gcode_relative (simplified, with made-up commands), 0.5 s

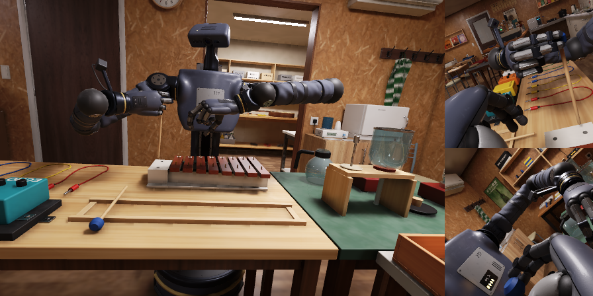R 320 -181 282, -96 29 -4, 28 95 14, 21, tips 15 28 124, 24 64 125, 6 64 125, -10 42 59, -21 41 53. L 414 -50 202, -24 -47 -85, -22 88 -42, 37, tips 15 -21 124, 24 -73 126, 6 -73 126, -10 -40 66, -22 -39 59. Camera 1097 -71 287, -97 14 -21, 13 99 7

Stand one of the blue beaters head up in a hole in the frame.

T1 G91 G1 X-0.4 Y0.8 Z2.4 A2.2 B1.1 C0.0 S6.1
T1 M100 (thumb) 0.5 -1.4 0.6
T1 M100 (index) 1.0 0.9 0.6
T1 M100 (middle) 0.1 1.0 1.0
T1 M100 (ring) 0.1 0.0 1.0
T1 M100 (little) 0.1 -0.3 2.4
T2 G91 G1 X0.0 Y0.0 Z0.0 A0.0 B0.0 C0.0 S37.5
